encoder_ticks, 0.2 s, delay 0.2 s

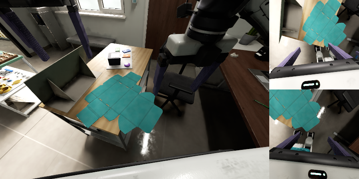R joints 95 43 -61 122 -68 115 -95, 330 -173 1096, 0 0 -100, 0 -100 0, 128. L joints 114 34 -78 86 111 -115 59, 446 176 1182, 0 0 -100, 0 -100 0, 128. Torso joints 367. Base. Head -7 50. Camera 147 -9 1332, 64 -8 -76, -12 -99 0
3124,2533,1358,3434,1271,3359,967,128,3348,2433,1156,3031,3305,737,2723,128,367,0,0,2048,1969,2615

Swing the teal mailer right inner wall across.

3124,2535,1359,3436,1271,3358,967,128,3348,2429,1155,3027,3304,736,2722,128,367,0,0,2148,1969,2614
